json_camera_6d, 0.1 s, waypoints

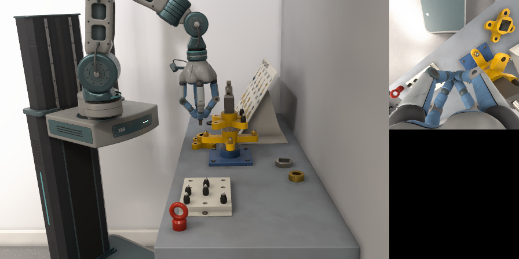R 16 -50 1205, 5 96 28, 99 -8 8, 8, tips 0 -12 156, 14 0 157, 0 15 157, -13 0 157. Base. Camera 482, -4 -96 -29
{"arm": {"position": [0.016, -0.050, 1.205], "rotation": [-0.094, -0.274, 0.957, 0.994, -0.075, 0.076], "gripper": 0.008, "thumb": [0.000, -0.012, 0.156], "index": [0.014, 0.000, 0.157], "middle": [0.000, 0.015, 0.157], "ring": [-0.013, 0.000, 0.157]}, "base": [0.000, 0.000, 0.000]}

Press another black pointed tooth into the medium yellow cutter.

{"arm": {"position": [0.025, -0.107, 1.288], "rotation": [-0.010, -0.273, 0.962, 0.998, -0.055, -0.005], "gripper": 0.000, "thumb": [0.000, 0.007, 0.144], "index": [-0.017, 0.000, 0.135], "middle": [0.000, -0.016, 0.135], "ring": [0.017, 0.000, 0.135]}, "base": [0.000, 0.000, 0.001]}
